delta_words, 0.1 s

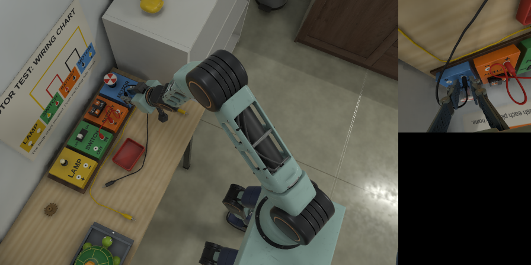R -193 1074 551, -56 73 39, -56 2 -83, 25. Base. Camera 1140, 5 93 36, 100 -5 0

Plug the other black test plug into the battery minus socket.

R right 7 up 16 near 6 tipnear 1 cw 1 B500500500
